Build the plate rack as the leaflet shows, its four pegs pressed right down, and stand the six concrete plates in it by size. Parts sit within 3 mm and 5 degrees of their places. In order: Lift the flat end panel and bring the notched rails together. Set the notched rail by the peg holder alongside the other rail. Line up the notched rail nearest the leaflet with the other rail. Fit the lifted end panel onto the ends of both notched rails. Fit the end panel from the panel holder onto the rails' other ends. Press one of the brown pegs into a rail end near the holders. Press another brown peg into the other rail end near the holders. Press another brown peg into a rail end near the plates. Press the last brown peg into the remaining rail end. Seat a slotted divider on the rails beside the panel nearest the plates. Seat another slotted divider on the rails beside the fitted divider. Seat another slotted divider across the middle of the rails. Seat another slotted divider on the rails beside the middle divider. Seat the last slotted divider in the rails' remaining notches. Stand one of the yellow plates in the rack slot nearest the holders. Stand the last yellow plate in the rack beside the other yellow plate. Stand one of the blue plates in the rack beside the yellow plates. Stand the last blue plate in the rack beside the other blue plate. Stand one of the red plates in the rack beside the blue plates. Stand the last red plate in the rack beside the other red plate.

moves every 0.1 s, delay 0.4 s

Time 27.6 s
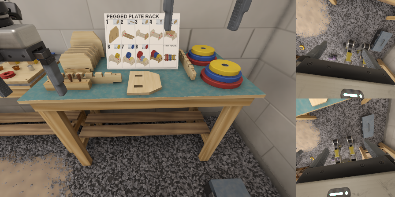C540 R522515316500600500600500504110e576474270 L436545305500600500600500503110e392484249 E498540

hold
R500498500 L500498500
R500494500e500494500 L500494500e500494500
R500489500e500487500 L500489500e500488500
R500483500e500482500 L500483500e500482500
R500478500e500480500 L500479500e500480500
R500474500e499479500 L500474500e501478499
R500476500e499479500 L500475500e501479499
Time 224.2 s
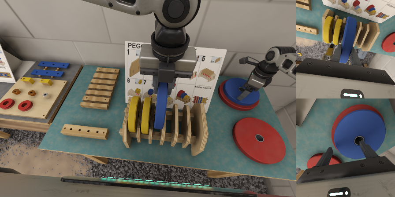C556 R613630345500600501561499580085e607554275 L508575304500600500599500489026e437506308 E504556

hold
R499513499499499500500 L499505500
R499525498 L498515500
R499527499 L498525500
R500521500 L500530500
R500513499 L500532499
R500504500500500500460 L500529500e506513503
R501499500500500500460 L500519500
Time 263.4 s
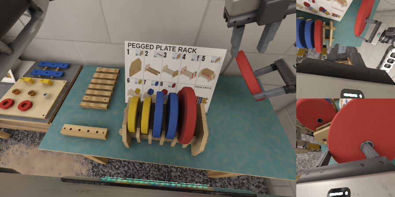C556 R585590319426566510520507598089e626542241 L556549314531595496595469489042e468506303 E504556

R473481478507498514500
R482485486506498510500
R490489493505499506500
R495491497
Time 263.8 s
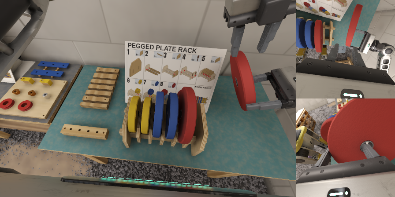C556 R566582305409541510513505599089e628534232 L556549314531595496595469489042e468506304 E504556

hold
hold
hold
hold
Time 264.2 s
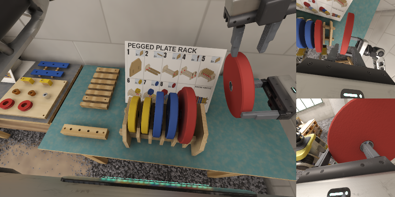C556 R561579300406532510512504599089e628532230 L556549314531595496595469489042e468506303 E504556

hold
L502507500500499500500
R499496500 L504516500499498500500
L506522499
L507523499
R500496500504500501500 L506520498
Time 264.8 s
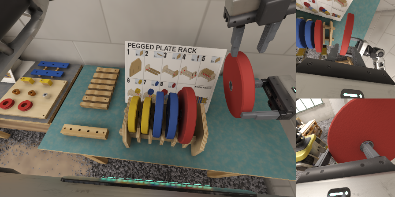C556 R561579300406532510512504599089e628532230 L556551314531595497595469490042e469507304 E504556

L504514498
L501507499
hold
hold
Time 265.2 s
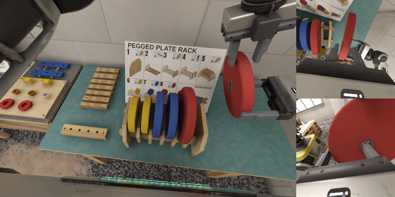C556 R561579300406532510512503599089e628532230 L559559314530595496595469491042e471512304 E504556

L500499499500500499460
L500499499500500499460
L499499499500500500465
hold
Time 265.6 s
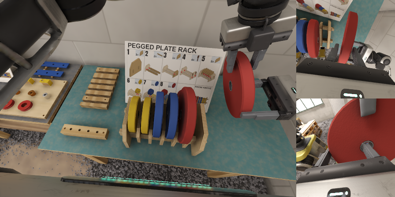C556 R561579300406532510512503599089e628532230 L560562314531595496595469491042e472513304 E504556

hold
hold
R499498501504500500511
hold
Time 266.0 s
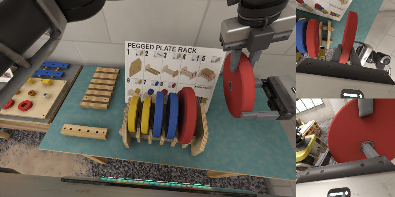C556 R561579300406531510512503599089e628532230 L560562314531595496595469491026e471513304 E504556

hold
hold
hold
R500499499
hold
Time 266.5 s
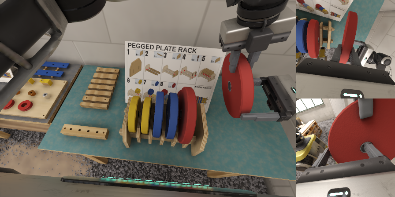C556 R561579301405531511512502599100e628532231 L560563314530595496595470491026e472513304 E504556

hold
R504497499 L500496500
R512494498
R518492497
R517493498 L495497499501499501500
R512495499 L492498498501499503500
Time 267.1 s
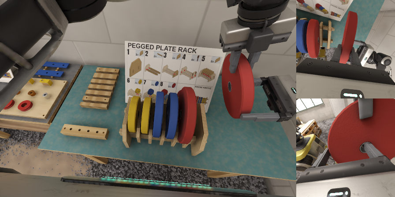C556 R561579300406531511512501599100e628532230 L560563314530595496595469491026e472513304 E504556

R510496499e500495497 L491497497501500504500
R509498497e500498497 L494493496
R508498498e500502496 L496491495501500500500e495490501
R507498498e500503497 L495492496
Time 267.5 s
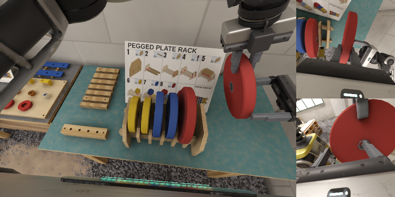C556 R568576300406531510511501599100e629528229 L559564313528596496595471492026e472513304 E504556

R508498498e500502498 L494493496500500501500
R509498498e500500498 L494493496500500501500
R508497498e500499499 L495493496500500501500
R509497498e500501497 L493494494501500502500e497497501
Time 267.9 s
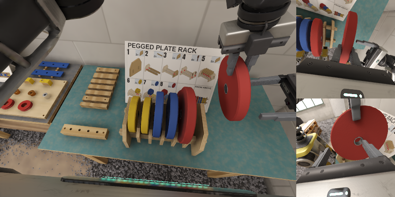C556 R571575299405531511512500599100e629528227 L557563312524597497597475491026e472511304 E504556

R521494497e500501496 L483493487501500507500e496487499
R535492496e500499497 L472492478501501513500
R540491494e500499498 L471492477501501513500
R537492494e500500500 L478493482501500510500
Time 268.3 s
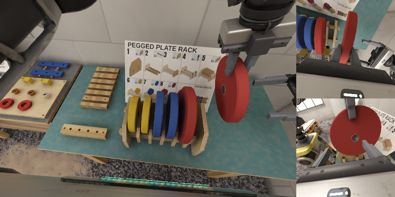C556 R576574299406531511512500599100e628528226 L554563310520598498598480491026e471510303 E504556

R530493496e500501502 L488493492501500505500
R521495498e500501503 L496494498
R511497499e500501503 L500489500
R503499499e500500502
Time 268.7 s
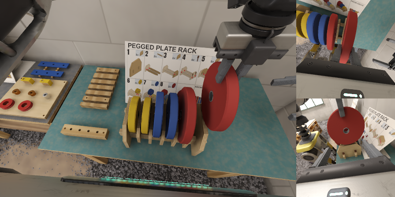C556 R590571297406531511512500599100e628528225 L544562302503600499599497490026e471504302 E504556

Re500500501
hold
hold
hold
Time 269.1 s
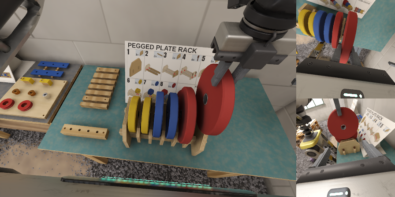C556 R598570296406531511512500599100e628528226 L543561301500600499599500490026e470503302 E504556

hold
hold
R499499498
hold
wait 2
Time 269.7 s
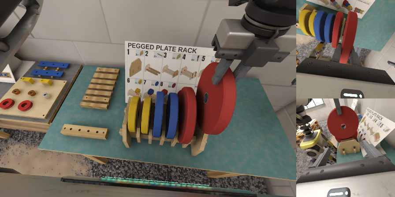C556 R598570296406531511512500599100e628528226 L543561301500600499599500490026e470503302 E504556

L499502499
L498510499
L497519500
L499524501
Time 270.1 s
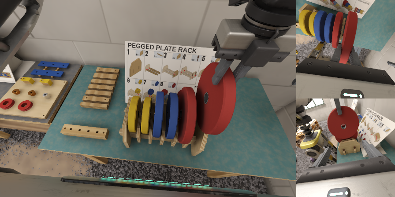C556 R598570296406531511512500599100e628528225 L543561301500600499599500490026e470503302 E504556

L499530499
L500533499
L499531499e506515502
L500525499e505512501
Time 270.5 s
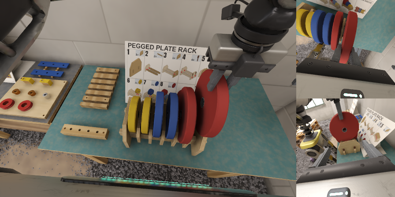C556 R598570296406531511512500599100e628528225 L542573301500600500599500490026e470508303 E504556

L499514499e503509501
L499505499e502503500
L500499500e500500500
L500504500500500500510e500501500
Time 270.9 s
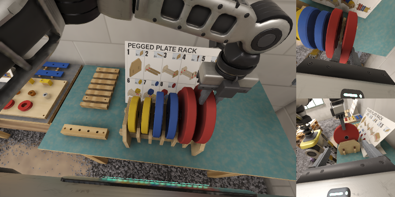C556 R598570296406531511512500599100e628528225 L542587301500600500599500490026e472516305 E504556

L500503500500500500506e501501500
hold
hold
hold
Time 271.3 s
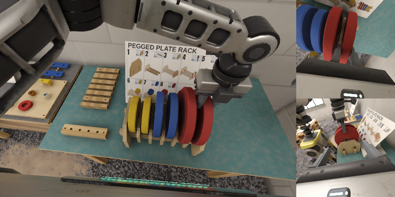C556 R598570296406531511512500599100e629528226 L542589301500600500599500490036e472517305 E504556

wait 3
L500488500
L499474500500500500520
L494463501
L489458502500500500540e486475499
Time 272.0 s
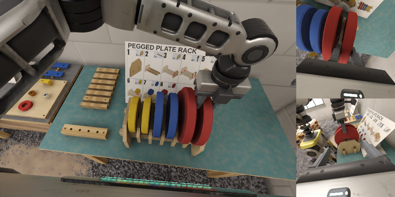C556 R598570296406531511512500599100e629528226 L542590301500600500599500490032e472517305 E504556

L483458502500500500532
L481462502500500500524
L484471502
L488480501
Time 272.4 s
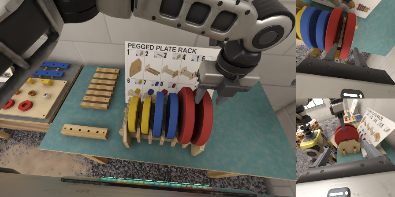C556 R598570296406531511512500599100e629528226 L540575301500600500599500490077e468509305 E504556

L494490500
L498497501
hold
hold
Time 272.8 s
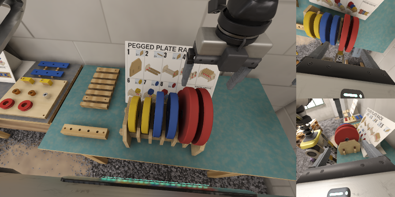C556 R598570296406531511512500599100e629528225 L533561302501600500599499490101e460502305 E504556

hold
hold
hold
L501500500
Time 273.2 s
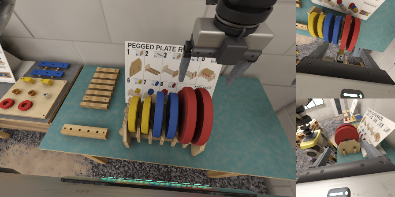C556 R598570296406531511512500599100e629528225 L532561302500600500599500490101e460502305 E504556

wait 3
L489511502500500500485
L478523503500500500464
L470531503e474509508
L466534504499501501480
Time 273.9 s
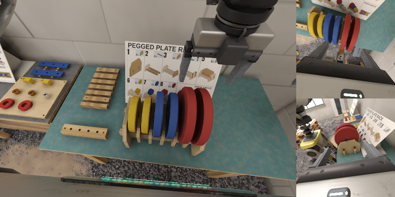C556 R598570296406531511512500599100e629528225 L532561302500600500599500490101e460502305 E504556

L465535504
L467534503500500500490
L473527502
L481519502
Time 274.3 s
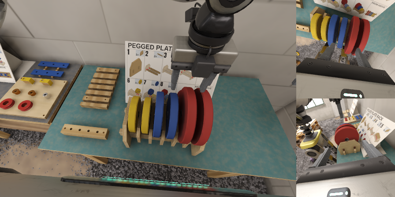C556 R598570296406531511512500599100e629528226 L520573304500600500599500489044e449507308 E504556

L491510501
L497503500
hold
hold
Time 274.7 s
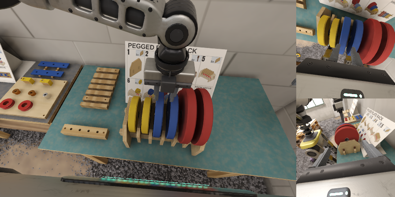C556 R598570296406531511512500599100e629528226 L508586305500600500599500489034e439512310 E504556

hold
L500510500
L500521500
L500524500e505510502
L500521501
L500513500
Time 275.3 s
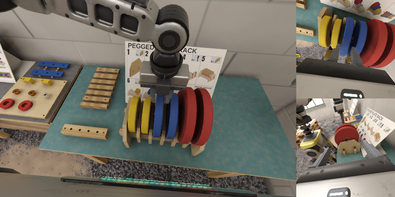C556 R598570296406531511512500599100e629528226 L508587305500600500599500489034e438514310 E504556

hold
L500500500
L500499500500500500466
hold
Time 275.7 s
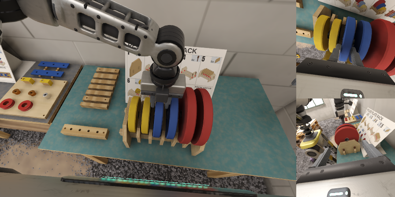C556 R598570296406531511512500599100e629528226 L508596305500600500599500489034e440518311 E504556

L500500500
hold
L500499500
L500497500
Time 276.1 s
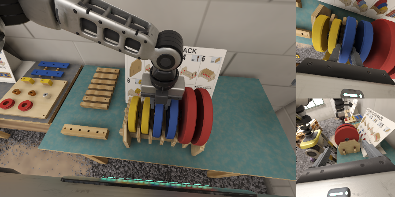C556 R598570296406531511512500599100e629528226 L508597305500600500599500489025e440518311 E504556

L500493500
L500490500
L501487501
hold
L500490500
hold
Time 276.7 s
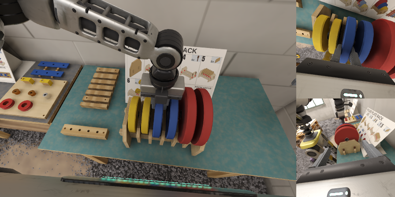C556 R598570296406531511512500599100e629528225 L507596304500600499599500489026e440517311 E504556

hold
hold
hold
L502499500
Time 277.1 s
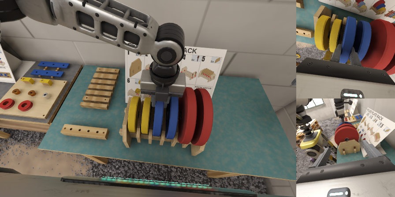C556 R598570296406531511512500599100e629528225 L507593305500600500599500489026e439516310 E504556

L503502499
L502503499
L501503500
L500503500
L500502499
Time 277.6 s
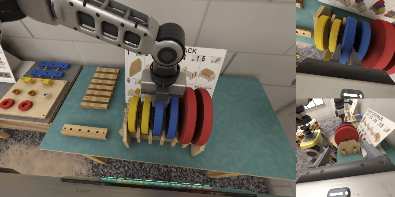C556 R598570296406531511512500599100e629528225 L508595304500600500599500489026e440517311 E504556

hold
L500503500500500500510
L500503500500500500506
hold
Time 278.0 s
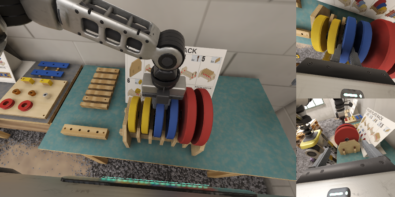C556 R598570296406531511512500599100e629528225 L508597305500600500599500489026e441518311 E504556

hold
hold
hold
hold
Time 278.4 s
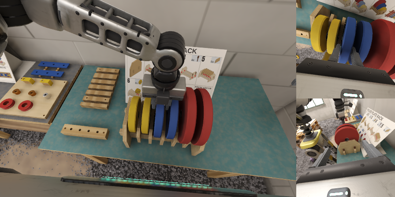C556 R598570296406531511512500599100e629528226 L508597305500600501599500489032e441518311 E504556

L500487500
L499473500500500500520
L494463501e491477495
L489459502499500500539
L484459502
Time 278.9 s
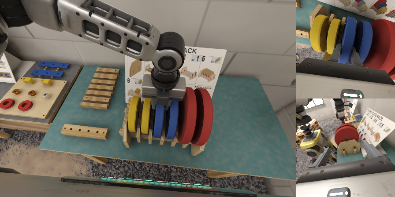C556 R598570296406531511512500599100e629528226 L508595305500600500599500489032e440518311 E504556

L481463502500500500519
L483471501
L488480501
L494490501
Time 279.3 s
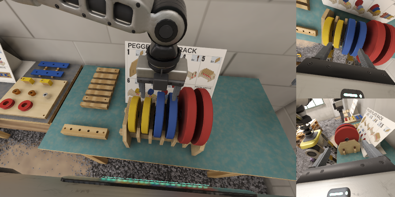C556 R598570296406531511512500599100e629528226 L504578305500600500599500489084e433508308 E504556

L498497501
L500500500
hold
hold
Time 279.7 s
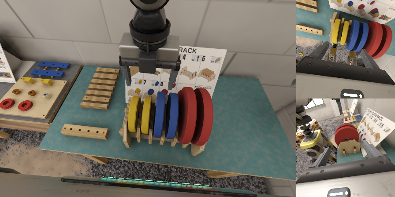C556 R598570296406531511512500599100e629528226 L498569306500600500599500489100e427504306 E504556

hold
hold
hold
hold
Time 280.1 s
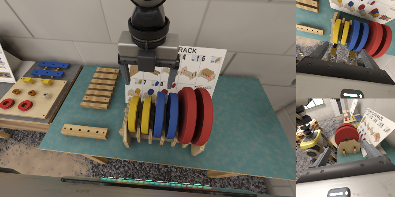C556 R598570296406531511512500599100e629528226 L498569306500600500599500489100e427504306 E504556

hold
hold
hold
hold
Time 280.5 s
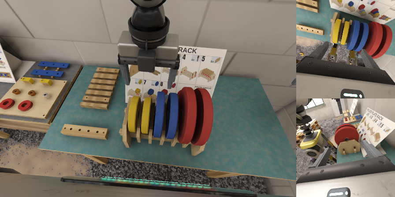C556 R598570296406531511512500599100e629528226 L498569306500600500599500489100e427504306 E504556

done
